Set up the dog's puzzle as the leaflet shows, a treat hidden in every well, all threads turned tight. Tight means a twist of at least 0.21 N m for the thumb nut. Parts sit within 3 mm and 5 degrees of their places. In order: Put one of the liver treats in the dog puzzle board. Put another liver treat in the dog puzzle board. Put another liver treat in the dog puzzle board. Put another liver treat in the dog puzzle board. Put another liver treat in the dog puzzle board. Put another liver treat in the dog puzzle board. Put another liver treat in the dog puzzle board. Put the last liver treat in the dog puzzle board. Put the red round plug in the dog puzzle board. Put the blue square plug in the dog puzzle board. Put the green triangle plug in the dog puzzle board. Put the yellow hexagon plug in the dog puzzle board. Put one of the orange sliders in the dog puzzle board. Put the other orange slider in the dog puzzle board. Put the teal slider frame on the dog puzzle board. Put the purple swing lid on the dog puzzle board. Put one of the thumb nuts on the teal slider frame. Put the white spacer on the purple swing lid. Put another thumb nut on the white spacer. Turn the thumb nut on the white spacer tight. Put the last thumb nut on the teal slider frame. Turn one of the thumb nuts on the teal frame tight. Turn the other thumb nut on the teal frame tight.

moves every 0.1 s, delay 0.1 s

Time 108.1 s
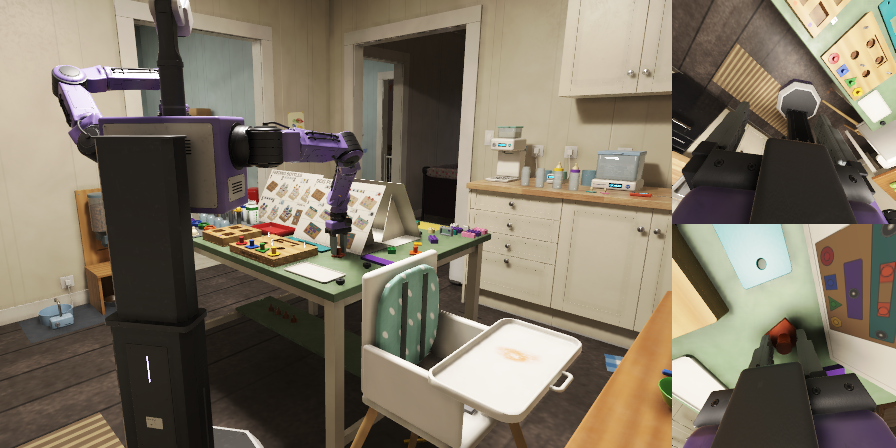C513 R502626655500600500582500557035e507521587 L350516662500600500598500481094e292470602

hold
R500500500500501500465
hold
hold
hold
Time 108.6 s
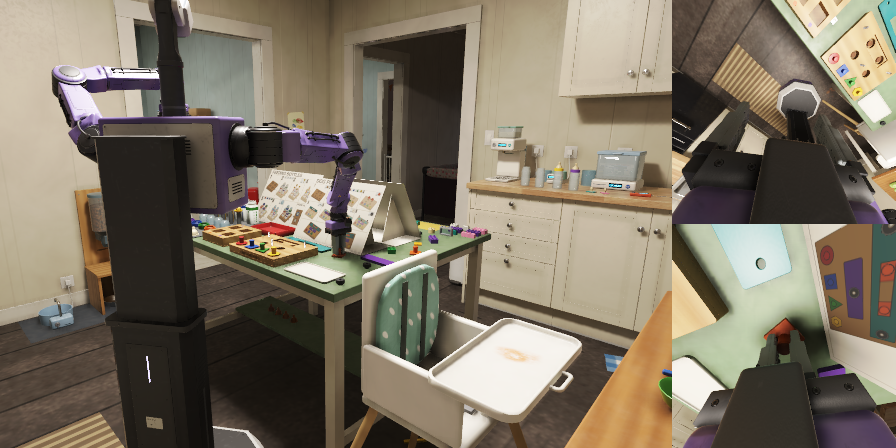C513 R502626655500600500583500556019e507521587 L350516662500600500598500481094e292470602

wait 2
R500491500
R499479500
R493458503500502500500
R484444507500504500500
R465448516500508500500e494473506
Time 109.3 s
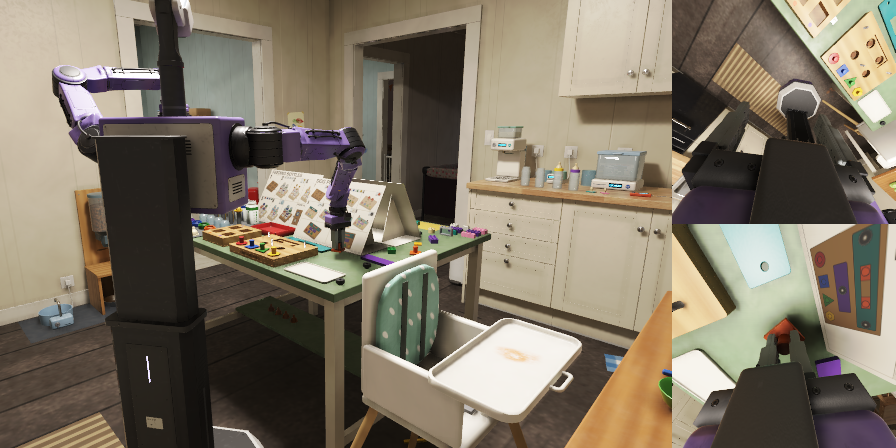C513 R501618656500600500583500555019e508518586 L350516662500600500598500481094e292470602

R447462524499510500500e480482520
R432479532499512501500e466493534
R425491536499513500500e456498538
R422497537500514500500e449502539
R421499537501514500500e444508538
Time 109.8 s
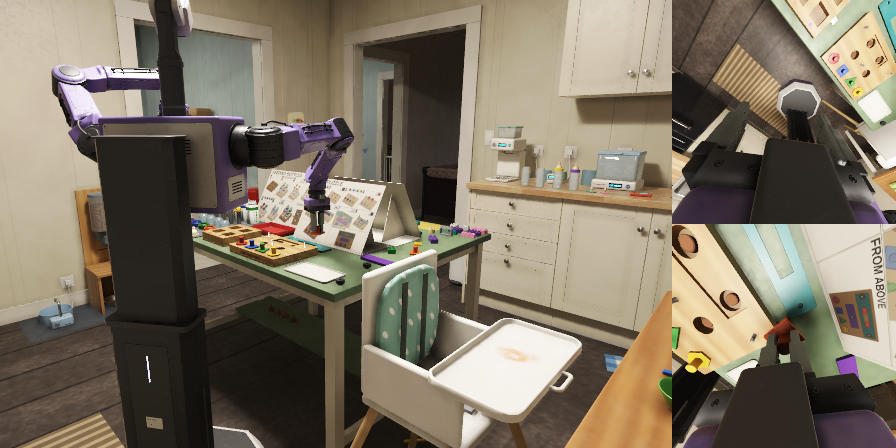C513 R478605667500600499591500542019e500510594 L350516662500600500598500481094e292470602

R422500536501514501500e440514535
R423501535501513501500e436518530
R432510531501510501500e436525524
R445519525501507500500e442532516
R465524517501504500500
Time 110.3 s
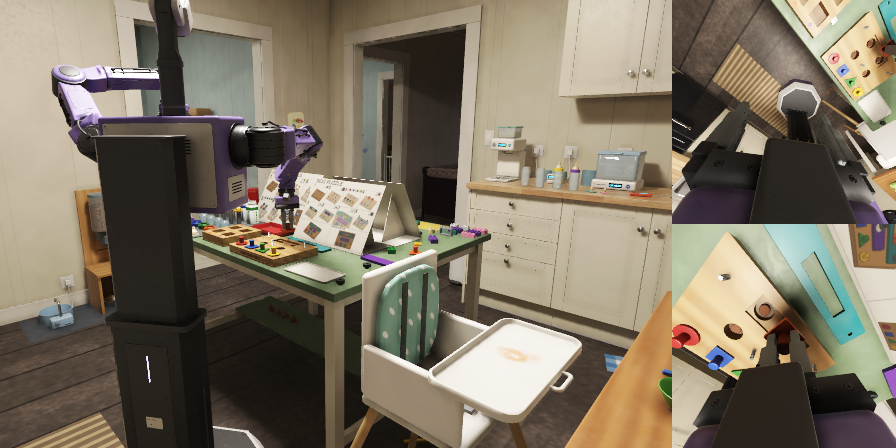C513 R448607681500600499597500525019e475516608 L350516662500600500598500481094e292470602

R482523509
R495515503
R500508501
R501503500
hold
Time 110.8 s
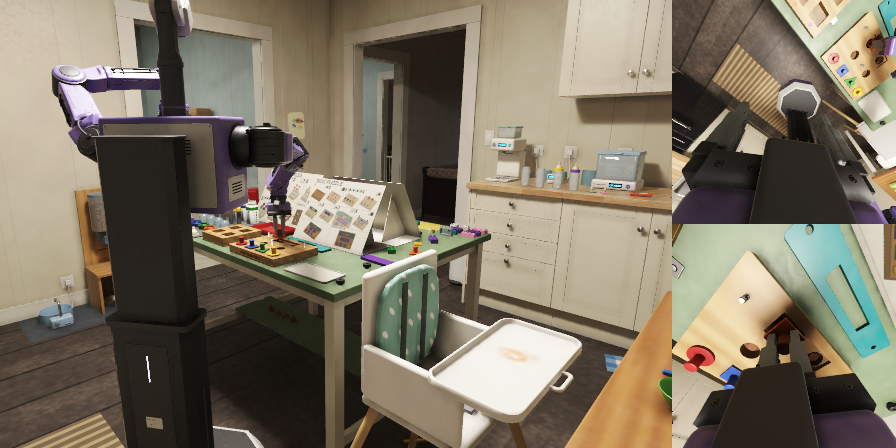C513 R441614684500600500597500522019e463525610 L350516662500600500598500481094e292470602

hold
hold
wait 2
R500501500
R499503500
R499505500
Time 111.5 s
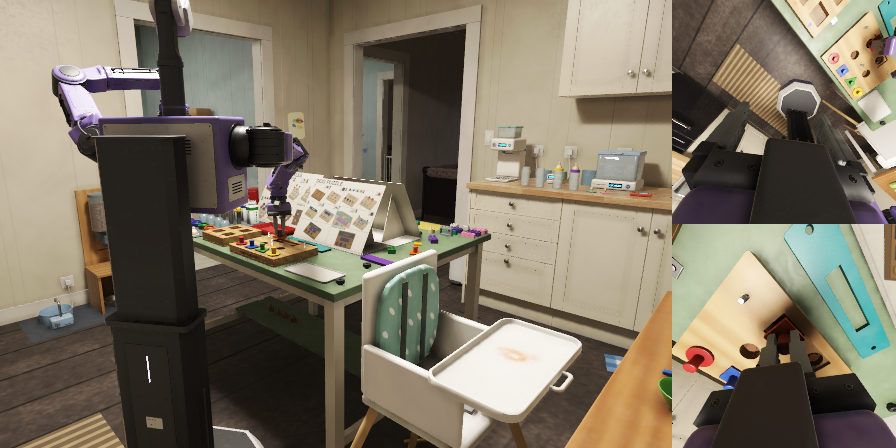C513 R441614684500600500597500523019e463526610 L350516662500600500598500481094e292470602

R499506500
R499506499
R499506499
R500506500
R500506500
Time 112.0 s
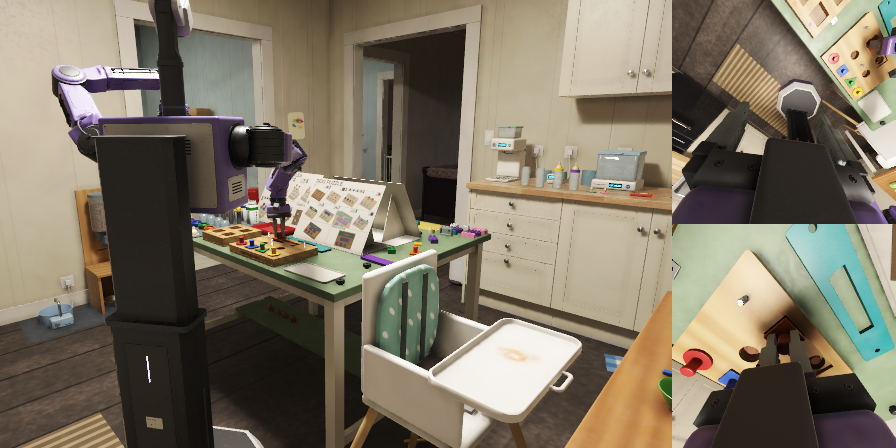C513 R441616684500600500597500523019e462527610 L350516662500600500598500481094e292470602

R500506500
R500506500
hold
R500503500
hold
